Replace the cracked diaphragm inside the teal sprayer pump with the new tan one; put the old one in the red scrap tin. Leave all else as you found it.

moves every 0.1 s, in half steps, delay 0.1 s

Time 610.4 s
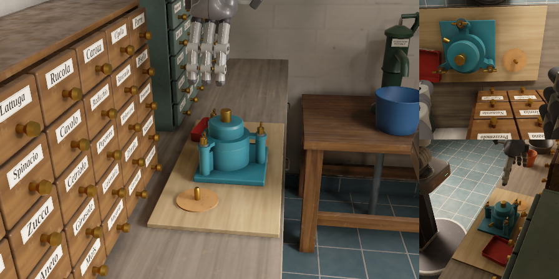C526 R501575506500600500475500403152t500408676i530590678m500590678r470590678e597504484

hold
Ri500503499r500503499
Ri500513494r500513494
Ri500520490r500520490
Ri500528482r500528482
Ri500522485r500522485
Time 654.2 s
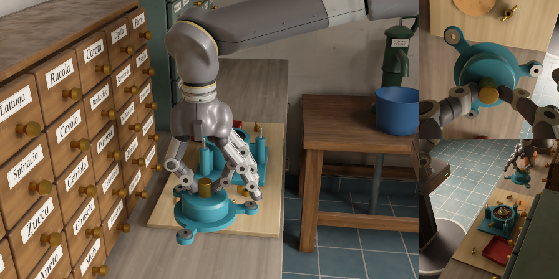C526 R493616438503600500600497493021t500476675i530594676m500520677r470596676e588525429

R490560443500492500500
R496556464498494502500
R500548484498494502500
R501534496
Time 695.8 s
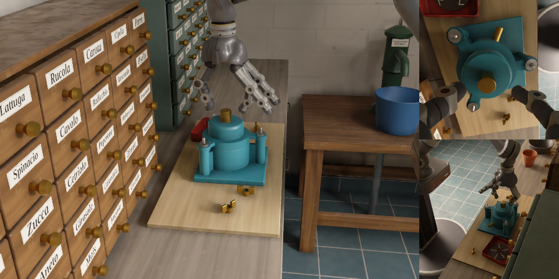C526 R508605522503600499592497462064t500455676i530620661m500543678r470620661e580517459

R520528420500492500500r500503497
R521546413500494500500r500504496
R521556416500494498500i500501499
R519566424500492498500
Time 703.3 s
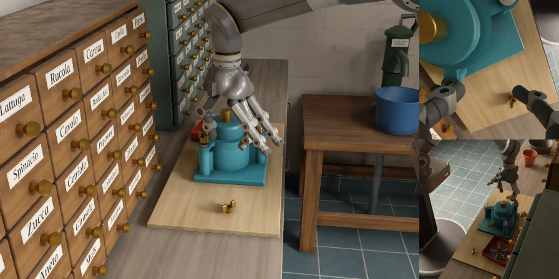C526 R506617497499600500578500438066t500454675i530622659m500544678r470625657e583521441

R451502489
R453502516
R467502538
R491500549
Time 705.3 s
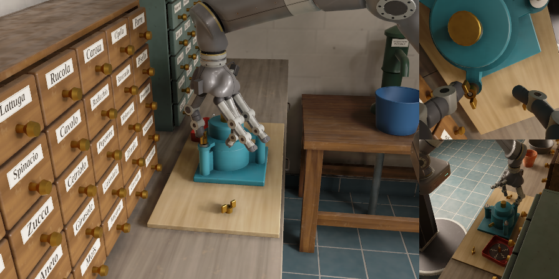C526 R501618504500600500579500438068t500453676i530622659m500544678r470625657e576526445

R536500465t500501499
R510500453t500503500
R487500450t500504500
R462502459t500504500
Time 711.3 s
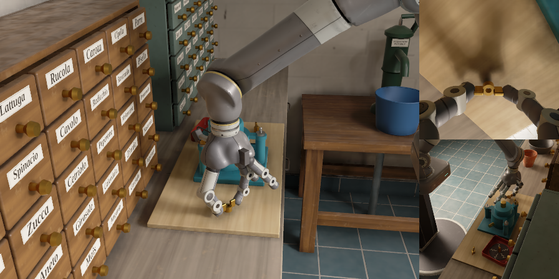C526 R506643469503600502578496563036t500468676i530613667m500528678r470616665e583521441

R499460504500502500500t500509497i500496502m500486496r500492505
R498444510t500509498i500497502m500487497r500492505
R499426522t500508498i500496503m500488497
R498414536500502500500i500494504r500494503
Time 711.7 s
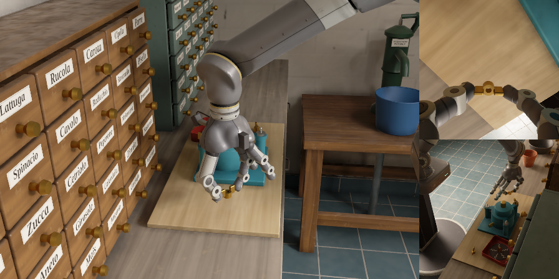C526 R506633470503600502578496562037t500468676i530609669m500528678r470606671e586518443

R496416554500504500500i500497502m500488497r500494503
R494424566t500507498i500501499m500489497
R493432576500502498500i500501499r500495503
R494438583500502498500r500495502
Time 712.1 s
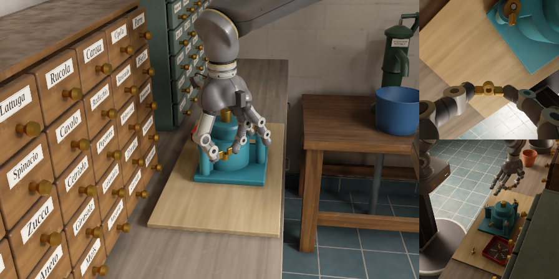C526 R505615483503600502579496561037t500468676i530606671m500529678r470600674e590512450

R493448589500504498500i500497502
R491456594i500496502
R491464596500502500500m500490497r500498501
R491470598500502500500
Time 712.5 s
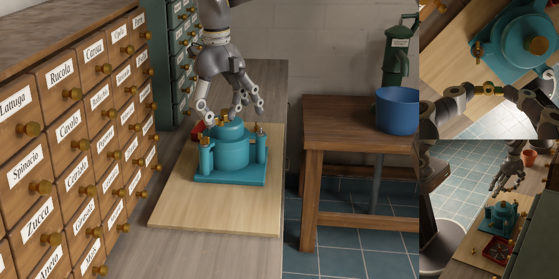C526 R503603503504600503581496559037t500468676i530603673m500529678r470596676e588511458

R492480601500504500500i500498501
R492490603i500497501m500489497
R492502603500502500500
R491514598500502502500i500497501
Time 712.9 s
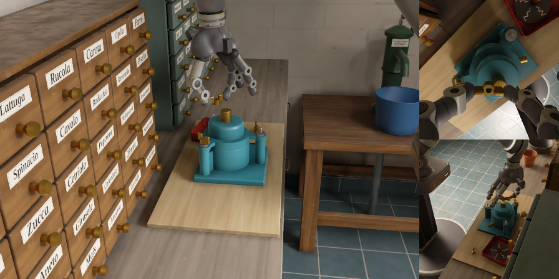C526 R501600529504600502582496557037t500468676i530599675m500529678r470594677e578516471

R491538586502504502500i500496501
R495554571
R497554542502502500500
R498546516
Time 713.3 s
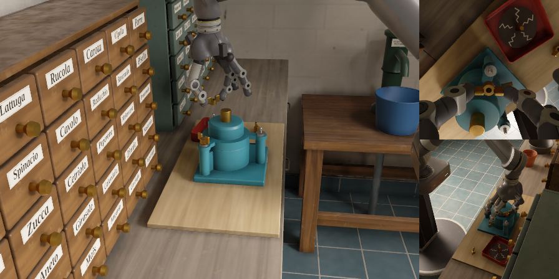C526 R500610544504600502583496555037t500468676i530595676m500529678r470594677e570523480

R500526502
hold
hold
hold
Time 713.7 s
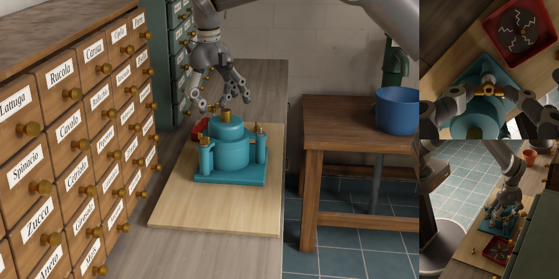C526 R499613545504600502583496555037t500468676i530595676m500529678r470594677e570524479

hold
R502508500
R502516500
R500518500
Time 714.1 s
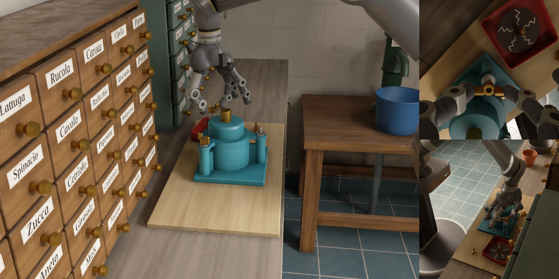C526 R500615545504600502583496555037t500468676i530595676m500529678r470594677e570524479

R500514500
R502512500
R500510500500508500500
R500506500502546502500
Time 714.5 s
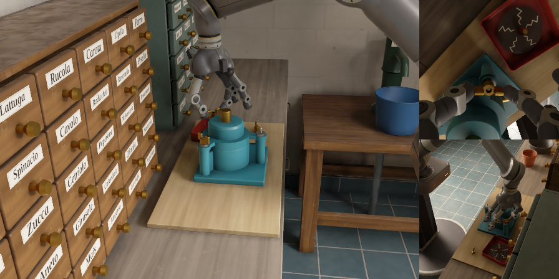C526 R500618545504600502585496553037t500468676i530595676m500529678r470594677e568525479

R500502500503580503500
R500502500502558500500
R500502500500522500500t500508498i500500501m500488496
Rm500487496
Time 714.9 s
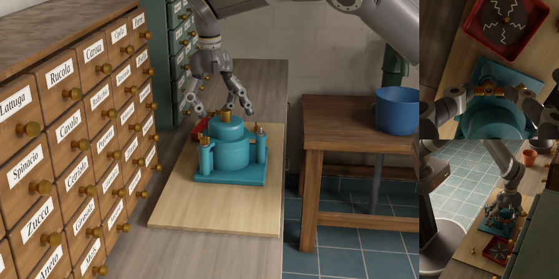C526 R500618545503600502599496517037t500468676i530595676m500529678r470594677e566528476

hold
Rt500506499i500499500m500490498
Rt500502499i500500499m500497499
Rt500499500m500501500
Rt500498500m500502500
Rt500497500i500501500m500503500
Rt500496500m500504500
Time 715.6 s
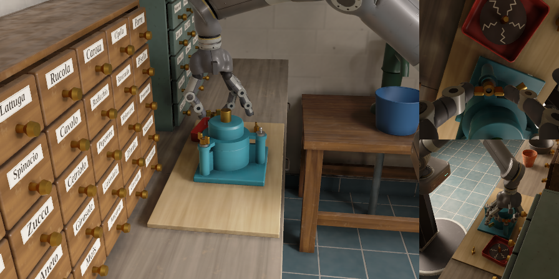C526 R500618545503600502599496516041t500467676i530595676m500530678r470594677e566528476

Rt500487500i500512494m500512500r500515492
Rt500489500i500517491r500517491
Ri500517490m500509500r500517490
Ri500516489r500516489
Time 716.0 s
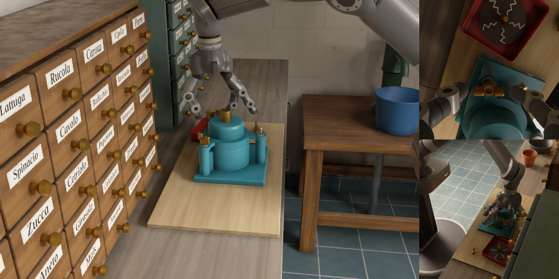C526 R500618545503600502599496516062t500456676i530610668m500542678r470609669e566528476

Ri500513490r500514489
Ri500510492r500511491
R502498502i500506495
R506494518498500502500
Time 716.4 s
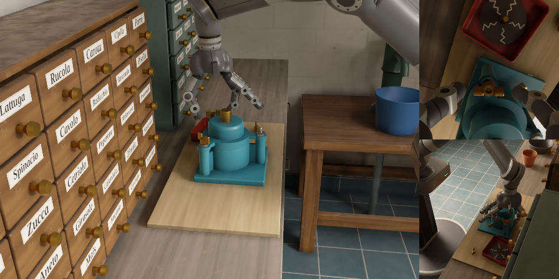C526 R500618545503600502599496516065t500455676i530623658m500543678r470623658e566528476

R515492532495500503500
R537496537497500505500i500501499
R555498529
R559498509500500502500
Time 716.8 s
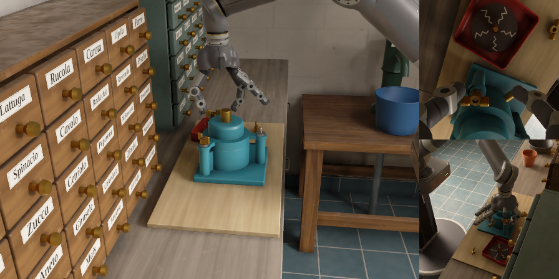C526 R506618551501600500599499516065t500455676i530624657m500543678r470624657e568526479

R553500491
R539502472
R524500458e522482464
R497500450
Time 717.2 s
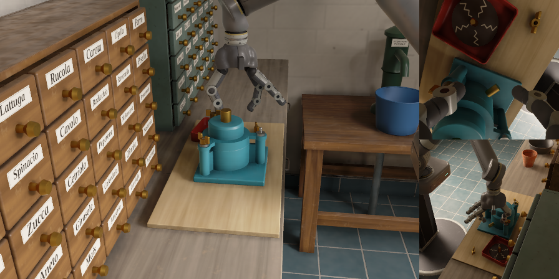C526 R516617549500600500599500516066t500454676i530624657m500543678r470624657e575518477

R473500455
R456502476
R449502497t500498501
R458502523t500497501
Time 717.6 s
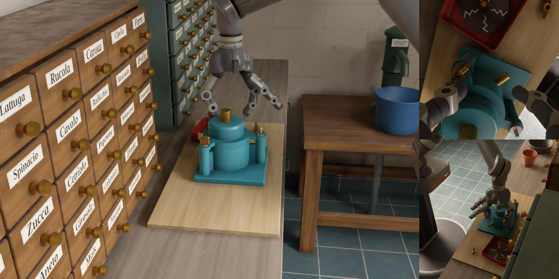C526 R510617541500600500599500516063t500456675i530625657m500543678r470624657e575519472

R474502543t500497501
R501500549500500502500
R525500544t500498500
R541498526
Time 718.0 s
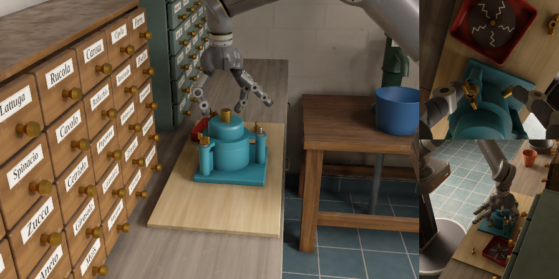C526 R508618550500600500599500517068t500452677i530624657m500543678r470624657e570523478

R551500503
R542500477t500503499
R526500455t500505499
R498502442t500505499
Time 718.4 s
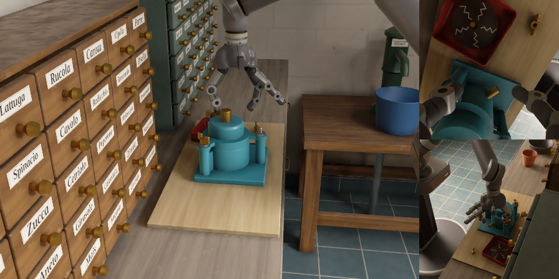C526 R516618548499600500599501516067t500453676i530625657m500543678r470624657e576518475

R476502452t500503500
R459502474
R449502497t500498501
R456502521
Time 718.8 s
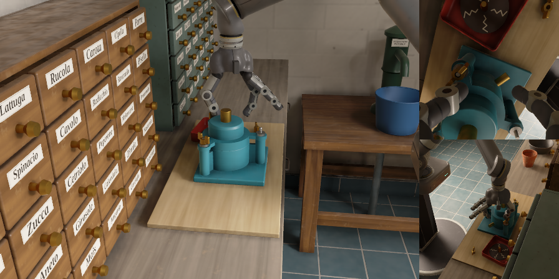C526 R510618542500600500599500516061t500458675i530625657m500543678r470624657e575519472

R472502541t500496501
R501500549t500496501
R525500546t500497500
R541498526t500498500
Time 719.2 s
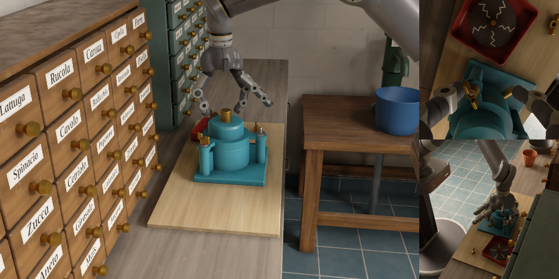C526 R507618549500600500599500517067t500453676i530625657m500543678r470624657e570524477

R551498503
R544500477t500502500
R528502457t500504499
R500502443t500505499
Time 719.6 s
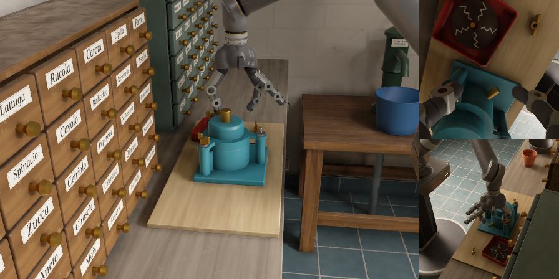C526 R516618550499600500599501515069t500451676i530625657m500543678r470624657e575519477

R476500450
R459502472
R450502495
R457502519t500497501
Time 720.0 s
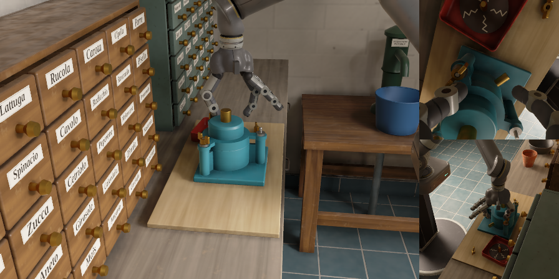C526 R510618542500600500599500516062t500458675i530625657m500543678r470624657e575519472

R473502539
R497500549t500496501
R522500548
R541500528
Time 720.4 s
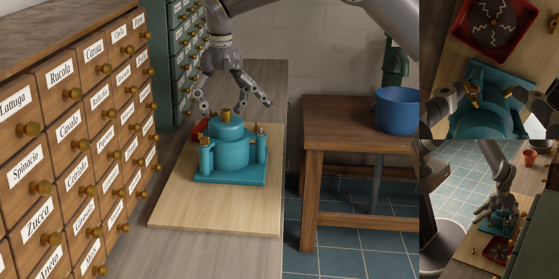C526 R507618550500600500599500517068t500452676i530625657m500543678r470624657e570524479

R550500507
R539500490
R522500482t500504500
R509500486t500504500
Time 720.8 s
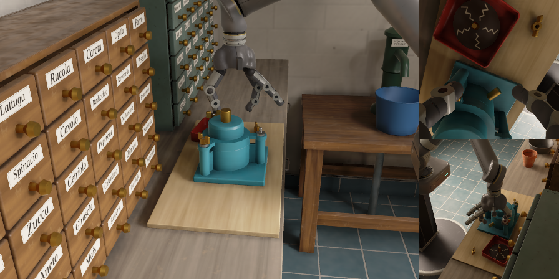C526 R515618551499600500599501516069t500451676i530625657m500543678r470624657e574520478

Rt500504500
Rt500504499
hold
hold
R495496505
